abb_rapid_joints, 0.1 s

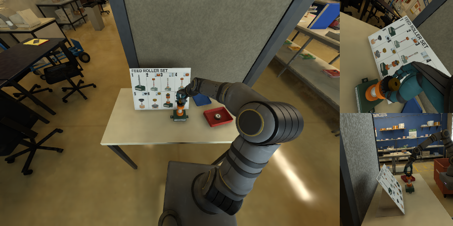R joints 25 18 41 106 4 27 -29, 511 144 992, -1 -2 -100, 80 60 -2, 34, tips 12 16 104, 20 62 105, 5 63 105. Torso joints 546. Base. Camera 14 166 1510, 61 6 -79, 10 -100 0
MoveAbsJ [25.0,18.5,41.3,106.2,4.4,26.7,-29.1], vmax, fine, tool0;
g_MoveTo 34.2;
Set_thumb [12.3,15.6,104.3];
Set_index [19.6,62.3,105.2];
Set_middle [5.3,62.6,105.0];
Set_torso [545.7];
Set_base [0.0,0.0,0.0];

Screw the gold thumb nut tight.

MoveAbsJ [34.8,35.3,54.0,91.5,5.8,47.4,-65.5], vmax, fine, tool0;
Set_thumb [12.6,15.3,104.3];
Set_index [19.6,62.1,105.2];
Set_middle [5.3,62.1,105.0];
Set_base [0.1,0.0,0.0];
